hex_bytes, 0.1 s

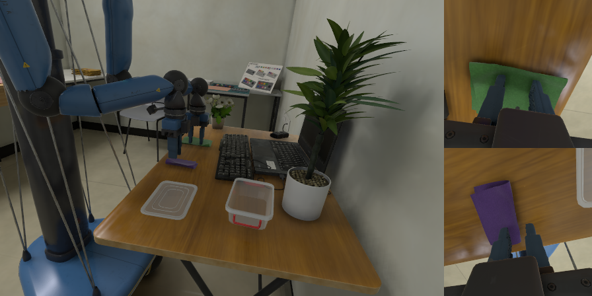R -130 314 699, 0 100 0, -20 0 -98, 23. L -82 350 927, 0 100 0, -99 0 12, 36. Base. Camera 1116, 3 38 93, 100 -9 0

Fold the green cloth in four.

800800800800800800C207FC7FE804800800800CFF800800800
